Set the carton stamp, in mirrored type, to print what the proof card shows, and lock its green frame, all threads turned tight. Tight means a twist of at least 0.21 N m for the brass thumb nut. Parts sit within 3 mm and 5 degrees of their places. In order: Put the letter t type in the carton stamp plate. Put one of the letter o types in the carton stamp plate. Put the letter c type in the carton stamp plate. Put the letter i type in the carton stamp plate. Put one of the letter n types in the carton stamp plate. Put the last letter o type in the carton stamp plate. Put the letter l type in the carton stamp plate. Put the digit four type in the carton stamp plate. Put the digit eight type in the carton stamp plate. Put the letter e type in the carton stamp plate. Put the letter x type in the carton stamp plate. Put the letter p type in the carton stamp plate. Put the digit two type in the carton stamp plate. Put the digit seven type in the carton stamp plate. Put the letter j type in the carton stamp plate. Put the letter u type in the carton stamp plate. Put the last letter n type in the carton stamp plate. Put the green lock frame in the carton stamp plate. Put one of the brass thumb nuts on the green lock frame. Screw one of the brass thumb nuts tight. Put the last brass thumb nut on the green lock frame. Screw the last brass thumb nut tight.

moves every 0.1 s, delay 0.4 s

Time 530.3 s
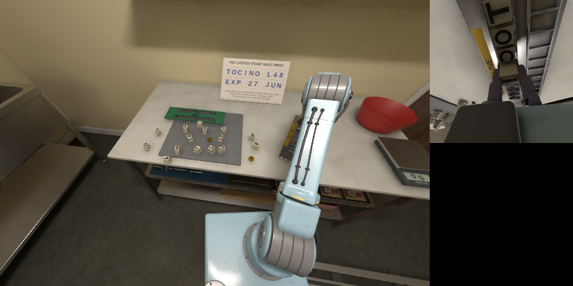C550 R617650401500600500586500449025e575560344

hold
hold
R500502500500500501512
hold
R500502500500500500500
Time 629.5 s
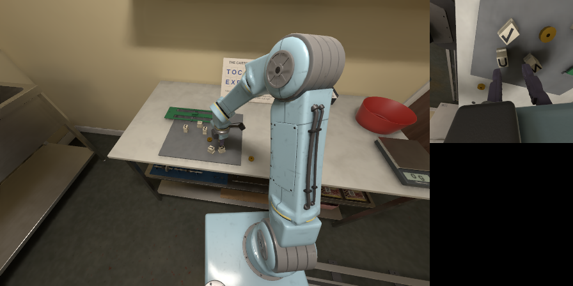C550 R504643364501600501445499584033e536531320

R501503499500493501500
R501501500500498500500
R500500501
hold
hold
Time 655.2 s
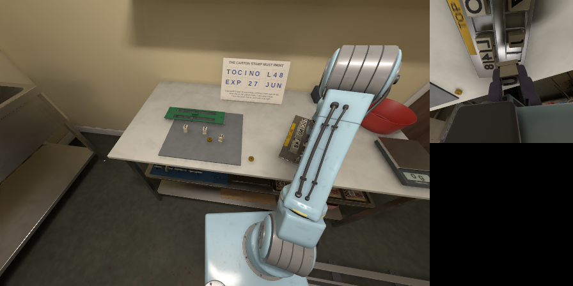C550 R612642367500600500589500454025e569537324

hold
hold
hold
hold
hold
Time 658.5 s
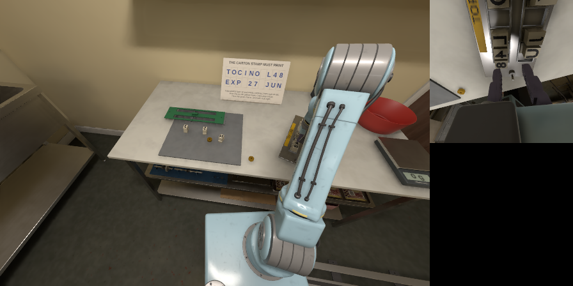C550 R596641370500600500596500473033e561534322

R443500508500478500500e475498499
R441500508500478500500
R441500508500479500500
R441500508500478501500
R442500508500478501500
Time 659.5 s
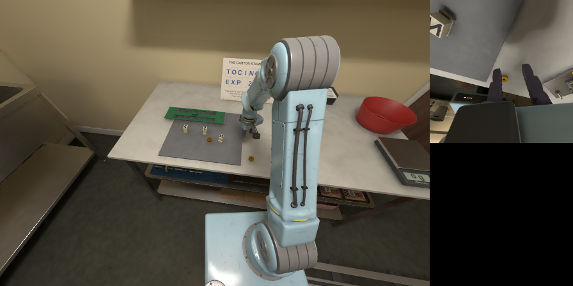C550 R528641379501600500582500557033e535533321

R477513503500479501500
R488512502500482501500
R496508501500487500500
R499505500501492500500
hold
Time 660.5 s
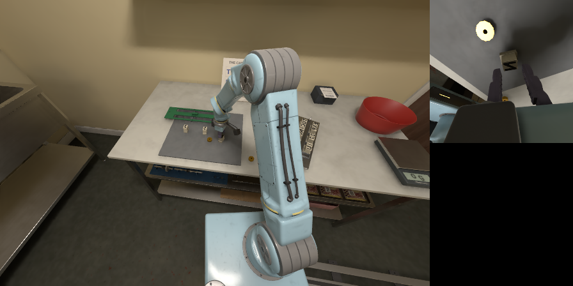C550 R508647382500600500544500590033e528539328

hold
R500502501
R499506501
R499513501
R500518500
R501516501
R501511502500500500467
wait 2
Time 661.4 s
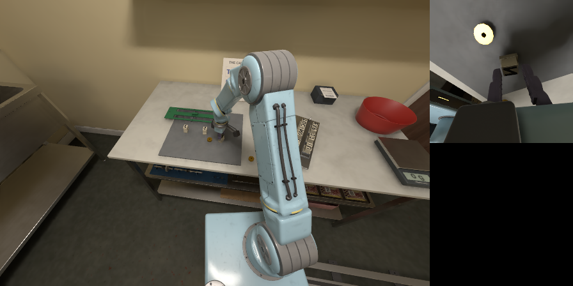C550 R507653382500600500544500590033e527541330

R500500500
hold
hold
R500499500
R500492500
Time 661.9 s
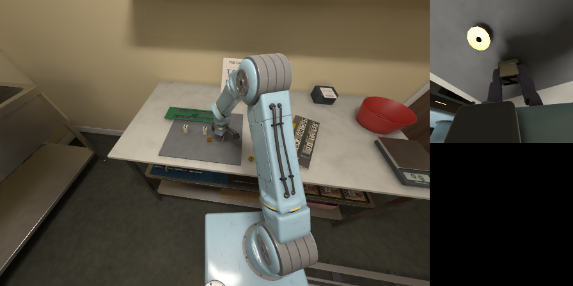C550 R508655383500600500544500590025e526543332

R500483500500501500500
R502471499500504500500
R508465498500507500500
R527471495500513500500
R546482491499519500500
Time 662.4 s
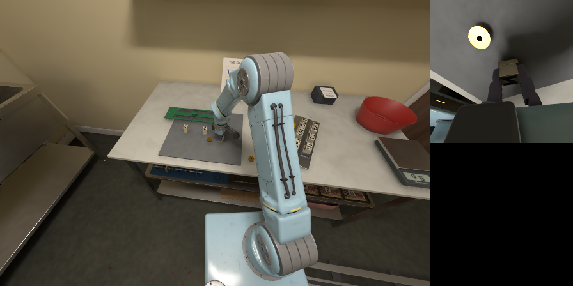C550 R508650383500600500545500589025e527541330

R556492489499522500500
R558497488500523500500e519490489
R558499488500522500500e518492491
R558500488500521500500e520494493
R558501488500522500500
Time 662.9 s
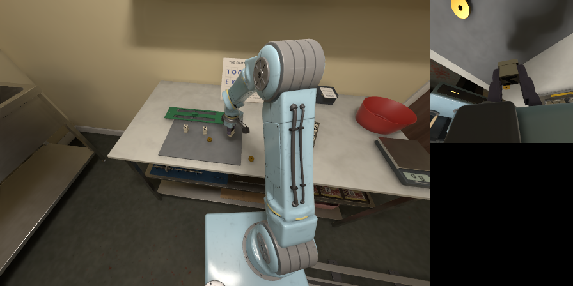C550 R525639379500600500568500574025e536532321

R558500489500522500500
R558499488500522499500
R558500488500522499500
R557500488500521500500
R558500489499521500500
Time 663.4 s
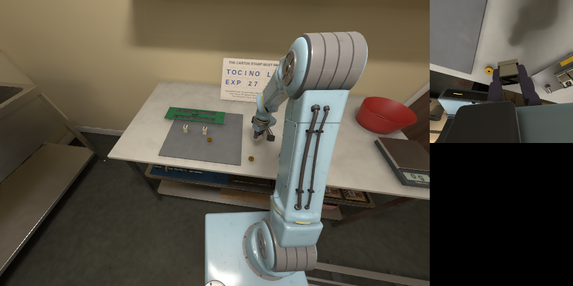C550 R561639372500600500594500535025e547529317

R558500488499522500500
R557501489500522500500
R550502490500522500500
R542503491500522500500
R531506493500522499500
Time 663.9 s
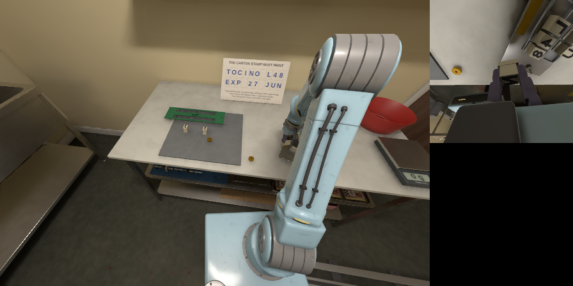C550 R589639366500600500600500498025e559530317

R521508496500521499500
R510508499500516500500
R503506499500510500500
R500503500500505500500
hold
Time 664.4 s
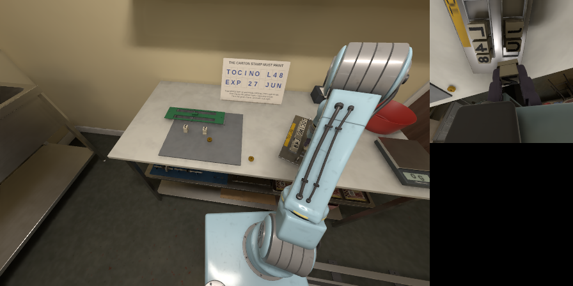C550 R610642362500600500591500458025e567534320

R500500500
hold
hold
hold
hold
R501502500
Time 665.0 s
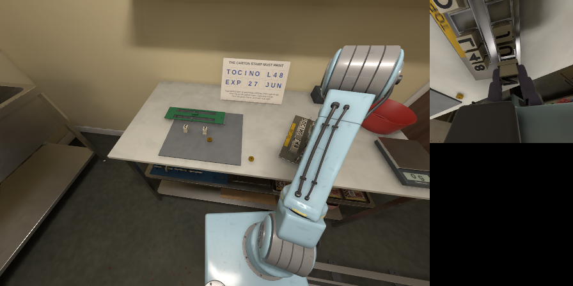C550 R610643361500600500586500449025e568536322

R501506500
R501514500
R500521500
R500520500
R500514500
R500510500
R500508500
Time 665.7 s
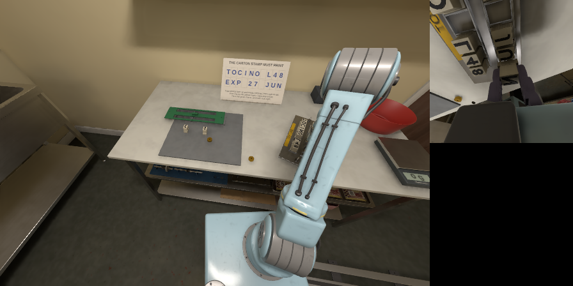C550 R611649362500600500586500449025e570538325

R500505500
hold
hold
R500501500500500500512
hold
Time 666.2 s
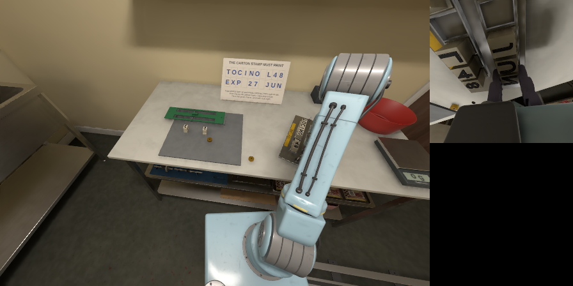C550 R611654361500600500586500449025e571541327

hold
R501500500
R500499501
R498499502
R497493502
R498482501
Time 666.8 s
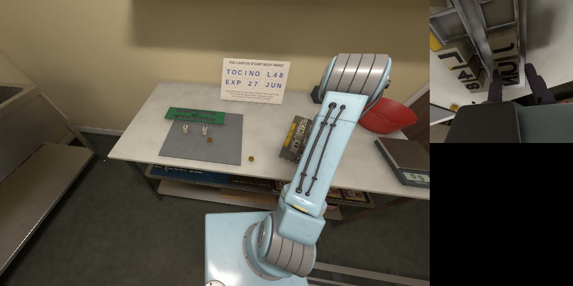C550 R611655362500600500586500449037e571541327

R496475501501500500507
R491473504501499500500
R478478511501497500500
R460487520502497500500e472493498
R449495525502497500500
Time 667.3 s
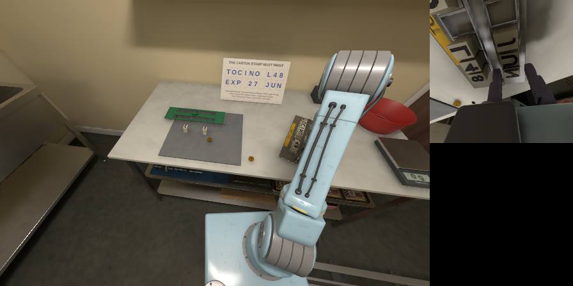C550 R609646363500600501586500449042e568537324

R445498527502496499500
R446499527503496499500
R445500527503496500500
R445500527503497500500
R444500527503496500500
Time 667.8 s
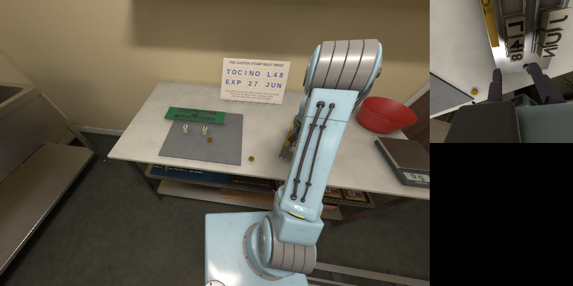C550 R588641373501600504589501454044e554534323

R445501526502496499500
R446501527502496499500
R446500527503497500500
R447500526503497500500
R445500527503496499500
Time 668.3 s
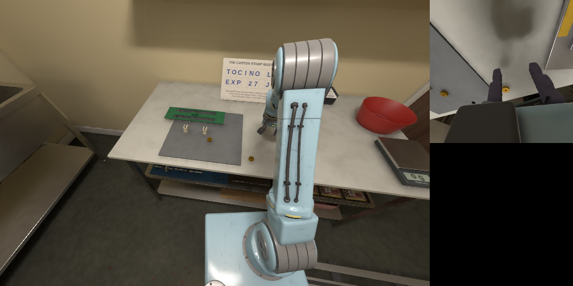C550 R557641388502600509592502461044e538536326

R445500527503496499500
R446500526503496500500
R446500527503496500500
R446500527502497499500
R446500526502497499500
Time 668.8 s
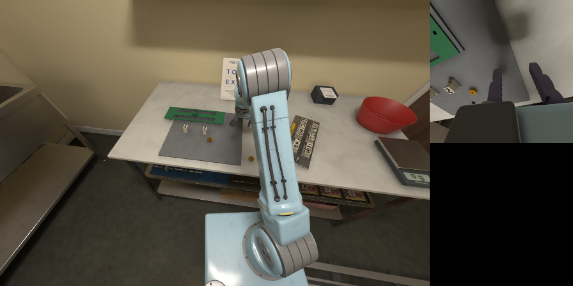C550 R524641404502599515595502468044e522542330

R445500526503496499500
R446501526503496499500
R447501526503496499500
R450501526503497500500
R454502524503497500500
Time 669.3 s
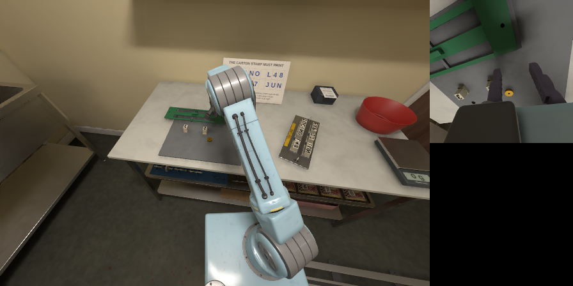C550 R497641417503598519597502474044e506555335

R459506521503496499500
R467510517503496499500
R479513511503497499500
R489514506502497499500
R495510503502497500500
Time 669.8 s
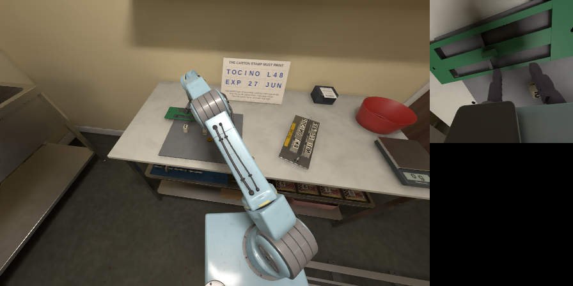C550 R471642430504597524598501481044e495577343

R499506501
hold
hold
hold
hold
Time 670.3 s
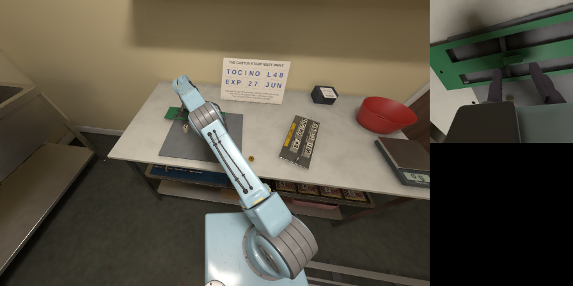C550 R464648434504596527599500486044e493586345

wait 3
R501503503
R501506505500499500500
R501512506
R501515505
R502514504
R503509502500500500460
